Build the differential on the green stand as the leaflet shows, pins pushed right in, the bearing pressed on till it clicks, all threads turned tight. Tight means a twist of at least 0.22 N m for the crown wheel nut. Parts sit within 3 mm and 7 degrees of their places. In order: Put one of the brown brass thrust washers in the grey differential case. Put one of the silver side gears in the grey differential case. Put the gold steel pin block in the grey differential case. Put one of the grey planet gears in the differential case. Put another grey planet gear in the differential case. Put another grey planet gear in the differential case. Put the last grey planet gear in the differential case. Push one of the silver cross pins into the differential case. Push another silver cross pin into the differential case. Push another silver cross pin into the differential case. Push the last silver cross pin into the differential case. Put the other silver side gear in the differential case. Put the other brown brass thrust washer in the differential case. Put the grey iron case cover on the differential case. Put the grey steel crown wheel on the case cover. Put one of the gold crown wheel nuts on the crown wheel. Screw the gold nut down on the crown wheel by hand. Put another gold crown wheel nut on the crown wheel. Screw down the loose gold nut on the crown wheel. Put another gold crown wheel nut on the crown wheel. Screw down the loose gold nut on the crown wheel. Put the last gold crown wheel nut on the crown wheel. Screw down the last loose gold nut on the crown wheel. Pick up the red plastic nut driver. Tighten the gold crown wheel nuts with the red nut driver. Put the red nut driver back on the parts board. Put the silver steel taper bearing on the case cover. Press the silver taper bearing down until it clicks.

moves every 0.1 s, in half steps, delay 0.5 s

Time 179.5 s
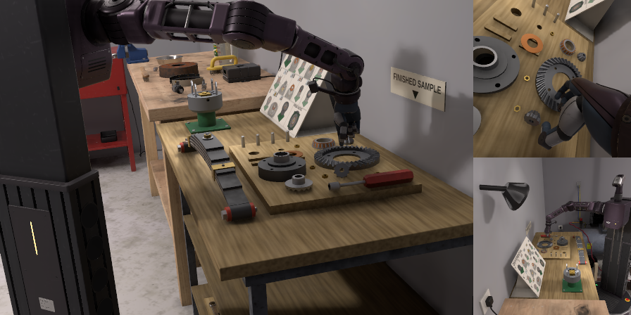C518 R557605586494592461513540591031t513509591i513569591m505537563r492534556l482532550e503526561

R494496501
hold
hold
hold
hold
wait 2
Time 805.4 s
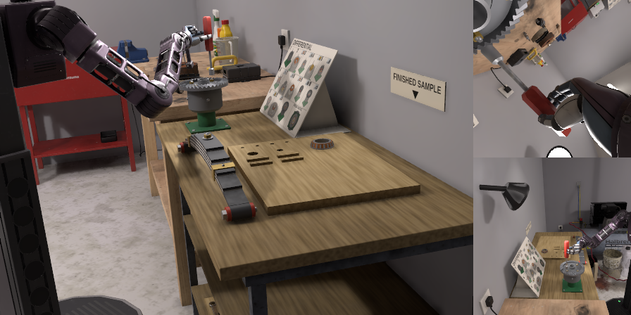C518 R470549752584486553447504585022t518522605i522557606m505557607r491537547l482535542e435581651

R496514500498510501500
R494516501498508501500
R495512503
R497506499
R497502499
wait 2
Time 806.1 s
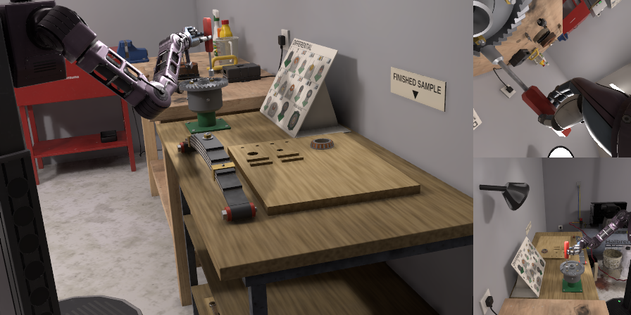C518 R470551752586487549451504587022t518522605i522557606m505557607r491537547l482535542e432584652

hold
hold
hold
hold
hold
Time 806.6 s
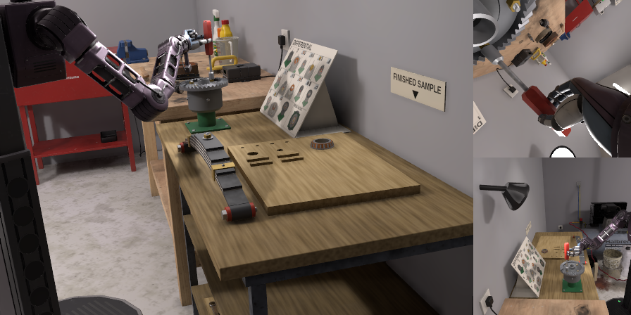C518 R470552752586487549451504587022t518522605i522557606m505557607r491537547l482535542e431584652

R496500502
R496502502500502500500
R496504502
R497502499500502500500
R497502499500500500500
R497504499500496500500
R498504501500500500500
R497502504500508500500e476516518
R495504504500514500500
R495504503499514498500
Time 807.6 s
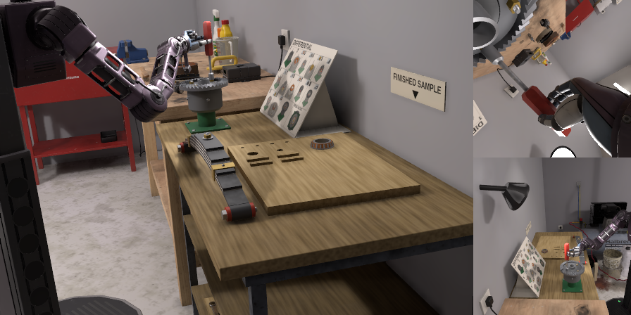C518 R470553752587487548452504588022t518522605i522557606m505557607r491537547l482535542e430585653

R496502500500510500500
hold
hold
hold
R496498502
